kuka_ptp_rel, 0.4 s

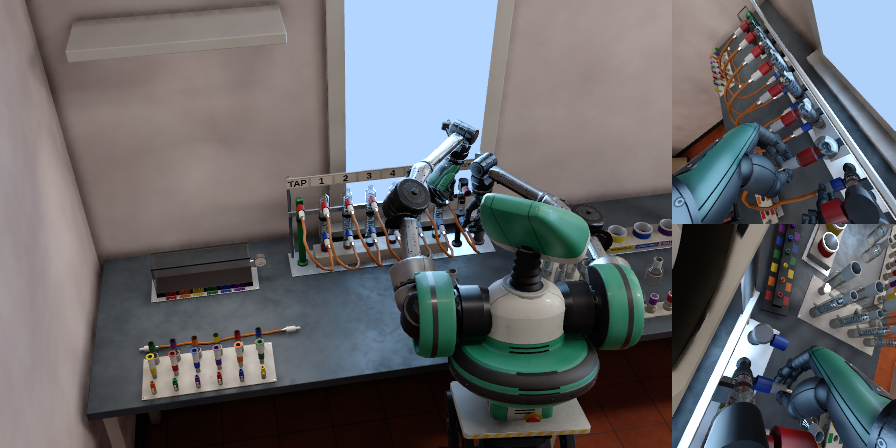R joints 100 7 -80 52 -97 100 -39, 624 3 128, 3 57 -82, -13 -81 -57, 6, tips 12 40 123, 25 60 127, 6 63 126, -10 43 56, -22 42 51. L joints 127 8 -111 51 -69 107 -39, 608 76 241, 5 -35 -94, 23 -91 35, 7, tips 12 -37 123, 23 -59 126, 6 -59 126, -10 -43 56, -22 -41 51. Torso joints 172. Base. Camera -1116 447 1520, 79 -2 -62, -4 -100 -2

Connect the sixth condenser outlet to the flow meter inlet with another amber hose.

R: PTP_REL {A1 0.49, A2 -1.06, A3 -0.84, A4 -0.69, A5 -0.79, A6 0.45, A7 0.34}
R: GRIP(0.0)
R: SET_middle({middle_x -0.9, middle_y -1.6, middle_z -0.6})
L: PTP_REL {A1 -0.23, A2 -1.48, A3 -0.51, A4 -1.68, A5 -0.60, A6 0.87, A7 -0.21}
L: GRIP(0.0)
